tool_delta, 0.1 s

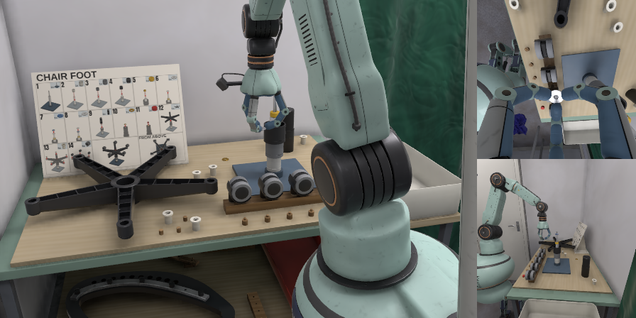R 49 372 1025, 1 100 -2, 41 1 91, 18, tips 0 -17 133, 15 8 133, -15 8 132. Base. Camera 581, -1 40 92, 100 2 0

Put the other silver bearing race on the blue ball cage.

R504539466499501500485t500503498i495497497m504498497 B500500500
